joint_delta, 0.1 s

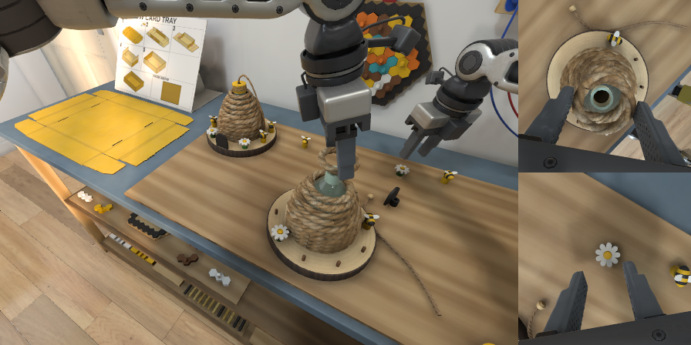R joints 98 32 -106 57 102 -74 1, 614 -255 90, 15 7 -99, 38 -92 0, 38. L joints 113 14 -97 92 113 -73 -3, 420 -51 201, 4 -26 -97, -98 -19 1, 62. Torso joints 340. Base. Head 10 42. Camera 123 15 419, 73 13 -67, 18 -98 0

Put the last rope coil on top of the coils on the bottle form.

R497493501486498503508500 L499500499497498500497494 B500500500
